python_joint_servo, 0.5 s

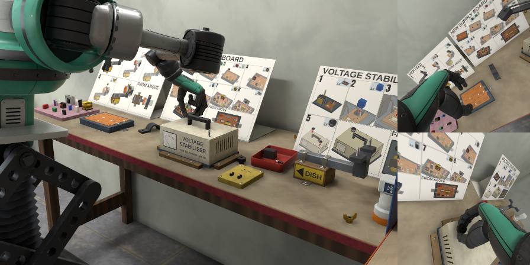R joints 83 25 -91 92 41 -97 112, 556 -88 830, 1 1 -100, 72 -70 0, 18, tips 12 27 124, 25 60 126, 6 61 125, -10 42 57, -21 41 52. L joints 83 81 -73 135 59 -72 57, 448 244 953, 0 0 -100, -100 1 0, 43, tips 15 -18 124, 24 -76 126, 6 -76 125, -10 -40 66, -22 -39 60. Torso joints 225. Base. Camera -419 -915 1192, 73 60 -32, 64 -77 1
right.servo_j([1.454, 0.440, -1.582, 1.609, 0.724, -1.692, 1.959])
right.gripper.move(0.018)
right.move_thumb(0.012, 0.027, 0.124)
right.move_index(0.025, 0.060, 0.126)
right.move_middle(0.006, 0.061, 0.125)
right.move_ring(-0.010, 0.042, 0.057)
right.move_little(-0.021, 0.041, 0.052)
left.servo_j([1.449, 1.411, -1.269, 2.350, 1.038, -1.252, 0.998])
left.gripper.move(0.043)
left.move_thumb(0.015, -0.018, 0.124)
left.move_index(0.024, -0.076, 0.126)
left.move_middle(0.006, -0.076, 0.125)
left.move_ring(-0.010, -0.040, 0.066)
left.move_little(-0.022, -0.039, 0.060)
torso.move(0.225)
base.move(0.000, 0.000, 0.000)

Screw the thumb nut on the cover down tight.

right.servo_j([1.470, 0.109, -1.541, 1.020, 1.038, -2.005, 2.597])
right.gripper.move(0.003)
right.move_thumb(0.019, 0.044, 0.120)
right.move_index(0.023, 0.053, 0.123)
right.move_middle(0.006, 0.055, 0.122)
right.move_ring(-0.010, 0.043, 0.056)
right.move_little(-0.021, 0.042, 0.051)
left.servo_j([1.444, 1.408, -1.273, 2.347, 1.032, -1.249, 1.000])
left.move_thumb(0.015, -0.019, 0.125)
left.move_ring(-0.010, -0.039, 0.066)
left.move_little(-0.021, -0.039, 0.059)
torso.move(0.227)
